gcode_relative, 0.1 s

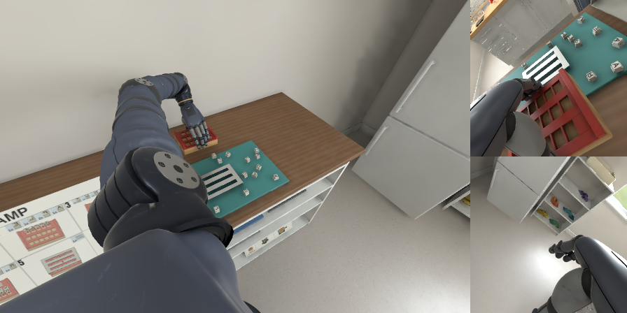R 485 -198 471, 0 0 -100, 100 0 0, 96, tips 15 -12 123, 21 106 124, 4 106 125, -13 107 122, -28 104 102. L 263 691 101, 0 0 -100, -1 100 0, 96, tips 15 10 122, 21 -115 118, 4 -113 122, -11 -113 118, -28 -108 99. Base. Head 59 47. Camera 91 69 653, 35 58 -73, 85 -52 0

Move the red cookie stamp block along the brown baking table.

T2 G91 G1 X0.0 Y0.0 Z0.0 A0.0 B0.0 C0.0 S94.2
M100 (base) 27.6 0.0 0.0
